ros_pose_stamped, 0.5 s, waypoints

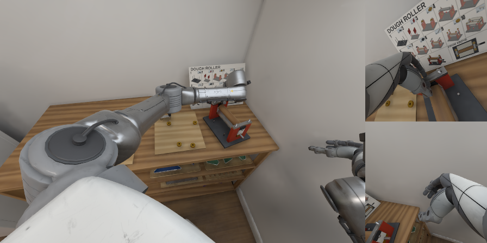R 587 -187 307, 50 50 -70, 70 -71 -1, 50, tips 13 18 134, 25 84 135, 6 84 136, -11 84 132. L 804 249 151, 1 -7 -100, -49 -87 6, 4, tips 18 -38 122, 18 -68 123, 7 -48 68, -11 -47 60. Base. Head 36 47. Camera 121 47 689, 55 40 -73, 59 -81 0
right_pose: {position: {x: 0.5875, y: -0.1870, z: 0.3075}, orientation: {x: -0.854, y: -0.350, z: -0.354, w: 0.150}}
right_gripper: {position: 0.0497}
right_thumb: {thumb_x: 0.0132, thumb_y: 0.0179, thumb_z: 0.1338}
right_index: {index_x: 0.0251, index_y: 0.0837, index_z: 0.1355}
right_middle: {middle_x: 0.0064, middle_y: 0.0839, middle_z: 0.1356}
right_ring: {ring_x: -0.0111, ring_y: 0.0844, ring_z: 0.1316}
left_pose: {position: {x: 0.8040, y: 0.2488, z: 0.1515}, orientation: {x: 0.967, y: -0.252, z: 0.015, w: 0.035}}
left_gripper: {position: 0.0040}
left_thumb: {thumb_x: 0.0176, thumb_y: -0.0379, thumb_z: 0.1220}
left_index: {index_x: 0.0183, index_y: -0.0678, index_z: 0.1229}
left_middle: {middle_x: 0.0067, middle_y: -0.0484, middle_z: 0.0680}
left_ring: {ring_x: -0.0111, ring_y: -0.0468, ring_z: 0.0604}
base: {forward: 0.0000, left: 0.0000, turn_left: 0.000}
head: {pan: 0.630, tilt: 0.819}

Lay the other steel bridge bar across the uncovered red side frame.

right_pose: {position: {x: 0.5879, y: -0.1875, z: 0.3072}, orientation: {x: -0.852, y: -0.357, z: -0.353, w: 0.152}}
right_gripper: {position: 0.0488}
right_thumb: {thumb_x: 0.0131, thumb_y: 0.0173, thumb_z: 0.1340}
right_index: {index_x: 0.0253, index_y: 0.0832, index_z: 0.1355}
right_middle: {middle_x: 0.0064, middle_y: 0.0840, middle_z: 0.1356}
right_ring: {ring_x: -0.0112, ring_y: 0.0843, ring_z: 0.1316}
left_pose: {position: {x: 0.8042, y: 0.2490, z: 0.1454}, orientation: {x: 0.967, y: -0.251, z: 0.013, w: 0.031}}
left_gripper: {position: 0.0000}
left_thumb: {thumb_x: 0.0206, thumb_y: -0.0688, thumb_z: 0.1041}
left_index: {index_x: 0.0253, index_y: -0.0374, index_z: 0.1028}
left_middle: {middle_x: 0.0067, middle_y: -0.0481, middle_z: 0.0677}
left_ring: {ring_x: -0.0111, ring_y: -0.0469, ring_z: 0.0604}
base: {forward: -0.0005, left: 0.0001, turn_left: 0.000}
head: {pan: 0.628, tilt: 0.819}
